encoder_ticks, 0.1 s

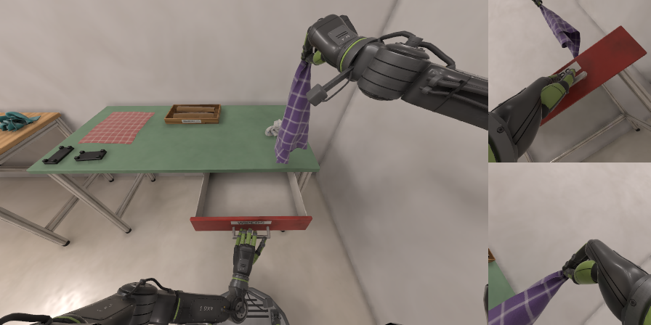R joints 114 55 -92 115 24 -46 57, 588 -163 1318, 87 1 -50, 44 45 78, 0, tips 14 44 124, 21 49 125, 3 52 126, -13 47 121, -27 49 109. L joints 17 11 -99 70 -83 -82 124, 354 -32 711, 83 -16 -54, -53 12 -84, 0, tips 64 -95 80, 23 -83 106, 5 -85 111, -13 -78 105, -30 -95 106. Torso joints 449. Base. Head 0 45. Camera 104 -2 1420, 71 0 -71, 0 -100 0
3341,2675,1000,3362,2317,1528,2702,0,14,44,124,21,49,125,3,52,126,-13,47,121,-27,49,109,2244,2178,919,2840,1109,1115,3455,0,64,-95,80,23,-83,106,5,-85,111,-13,-78,105,-30,-95,106,449,0,0,2048,2047,2560

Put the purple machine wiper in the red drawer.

3341,2675,1000,3362,2317,1528,2702,0,19,73,109,19,33,118,5,43,121,-13,47,121,-27,49,109,2237,2178,915,2838,1101,1106,3458,0,64,-96,79,23,-80,105,5,-85,111,-13,-78,105,-29,-93,106,449,0,0,2048,2047,2560
